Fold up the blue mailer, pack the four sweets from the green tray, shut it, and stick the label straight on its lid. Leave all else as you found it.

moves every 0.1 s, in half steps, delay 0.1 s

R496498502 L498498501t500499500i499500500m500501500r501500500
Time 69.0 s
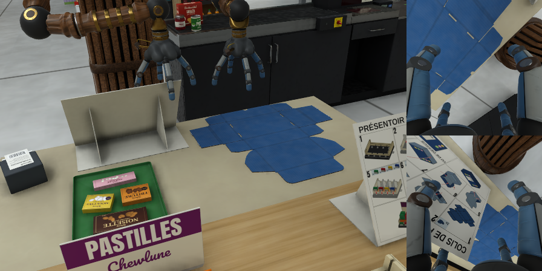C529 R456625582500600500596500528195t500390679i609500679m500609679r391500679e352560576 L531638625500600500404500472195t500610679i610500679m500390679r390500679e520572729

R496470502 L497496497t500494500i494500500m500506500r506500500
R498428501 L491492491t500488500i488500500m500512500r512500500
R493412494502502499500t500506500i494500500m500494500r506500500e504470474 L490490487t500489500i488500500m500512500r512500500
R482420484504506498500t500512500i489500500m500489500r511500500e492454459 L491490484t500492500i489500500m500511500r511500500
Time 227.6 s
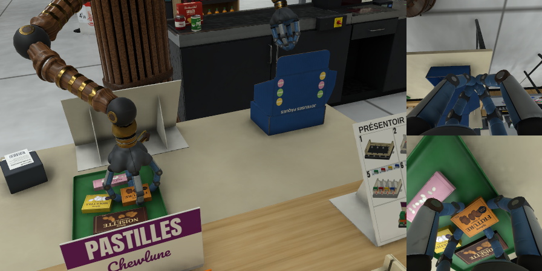C529 R434676485500600500539500408071t500456678i553500678m500546678r448500678e357569545 L595622678516590459550528582007t500516675i508502675m499490675r492503675e563528804

R499490503 Lt500481488i472499478m501529478r529499478
R498478501 Lt500487492i480500485m501521485r521499485
R498462501 Lt500493496i488500492m502513492r513498492
R498448501 Lt500499499i496500497m502504497r504498497
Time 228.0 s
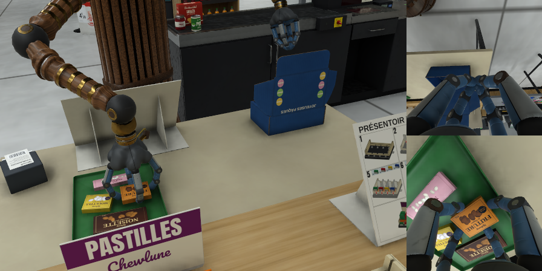C529 R434673485500600500539500408071t500456678i553499678m500546678r448500678e357568545 L595622678516590459550528582004t500515675i507502674m499491675r492503675e563528805

R499440503e490468492 Lt500504502i503501502m502497502r497498502
R498446501e494472492 Lt500504501
R500472500e502486495 Li502501501r498499501
Lt500491495i488500492m501513491r512499492
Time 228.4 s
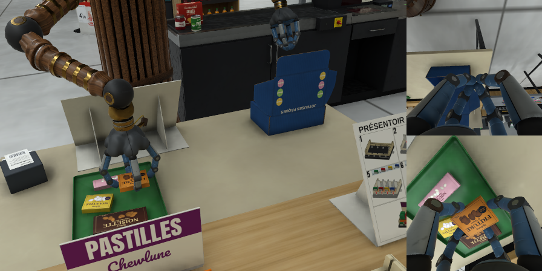C529 R434662485500600500539500408071t500456678i553499678m500546678r448500678e353562544 L595622678516590459550528582012t500519677i510503676m501487677r490502676e563528805

Lt500478487i471499478m500530477r529499478
R499498503i488501497m499488496r513499496 Lt500473482i464499469m500537468r536499469
Lt500481488i472499478m499529478r527499479
Lt500488492i480499485m499521485r519500486
Lt500494496i488498492m498513492r511500493
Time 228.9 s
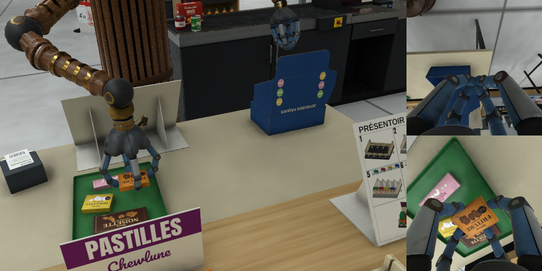C529 R434662485500600500539500408071t500456678i553500678m500546678r448500678e354562544 L595622678516590459550528582004t500514675i508503674m501491674r493502674e563528805

Lt500500499i496498498m498504498r503501498
Lt500504502i504498502m498497502r495501502
Lm498497501r496501502
Lt500502501
Lt500490495i487499492m500514491r514500492
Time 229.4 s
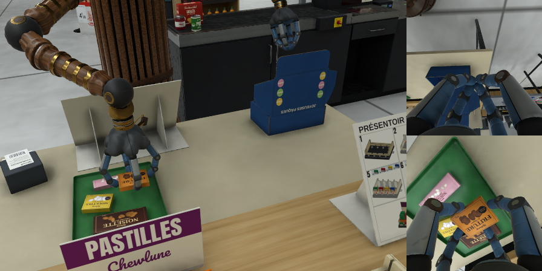C529 R434662485500600500539500408071t500456678i553500678m500546678r448500678e354562544 L595622678516590459550528582012t500519677i511502676m500487677r489503676e563528805

Lt500478486i469500477m500531477r531499477
Lt500473481i463499468m500537468r537499468
Lt500481487i472499477m501529477r529499477
Lt500487492i480500485m501520485r521498485
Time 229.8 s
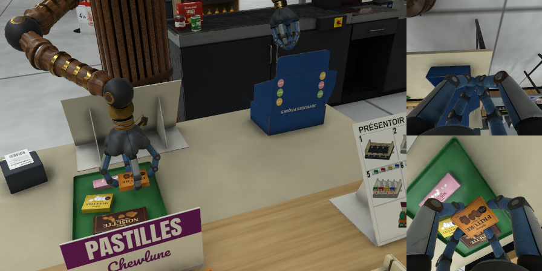C529 R434662485500600500539500408071t500456678i553500678m500546678r448500678e354562544 L595622678516590459550528582004t500514675i507502674m499491674r492503675e563528805

Lt500493496i488500492m502512492r513498492
Lt500499498i496500497m502504497r505498497
Lt500505501i504501502m502496502r496499502
Lt500504501i504501502
hold
R517480514 Lt500493497i491500495m501510495r509499495
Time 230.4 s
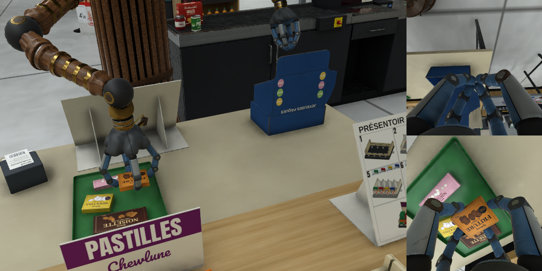C529 R434662485500600500539500408071t500456678i553500678m500546678r448500678e354562544 L595622678516590459550528582013t500519676i511503676m501487676r489502676e563528805

R544454535 Lt500481489i473499481m500528481r527499481
R566442549500498500500e521478484 Lt500472481i461499467m500540467r538499467
R574448556500496500500e530476480 Lt500480487i470499476m500531476r529499476
R578460559500492500500e539484480 Lt500486492i478499484m499522484r521499484
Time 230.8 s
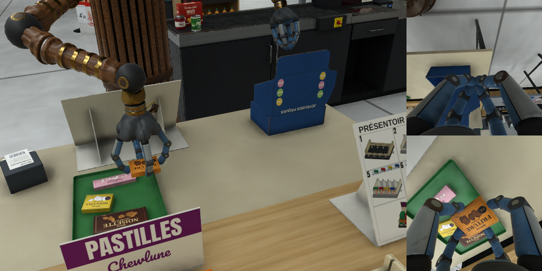C529 R445653493500600500540500408071t500456678i553500678m500546678r448500678e355559542 L595622678516590459550528582003t500514674i508503674m501491674r493502674e563528805

R578470561502488499500e548494480 Lt500492496i486500491m499514491r513500491
R581476562502486499500e553494480 Lt500498499i494500497m498506497r505500497
R581478562500486500500 Lt500504502i503501502m498497502r497500502
R581476562500488500500 Lt500504501i503500502m498497502r497501502
